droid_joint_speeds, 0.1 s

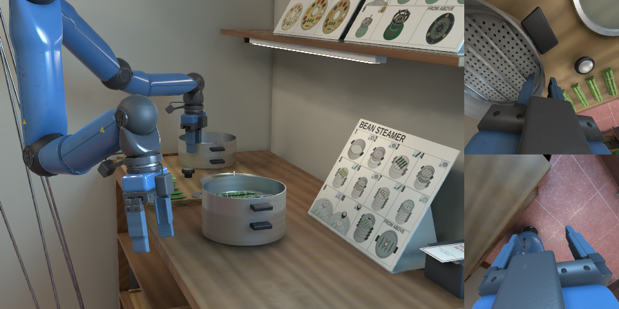R joints 60 -4 123 0 -108 -24, 251 -515 151, 9 -15 -98, -60 -80 7, 94. L joints 27 40 47 0 -87 -72, 593 477 84, 0 0 -100, -71 -71 0, 31. Torso joints 772. Base. Camera 39 -1585 559, 31 92 -23, 95 -32 1

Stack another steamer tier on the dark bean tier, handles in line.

[0.00, 0.00, 0.00, 0.00, 0.00, 0.00, 0.00, 0.00, 0.00, 0.00, 0.00, 0.00, 0.00, 1.00, 0.000, 0.000, 0.000, 0.00]
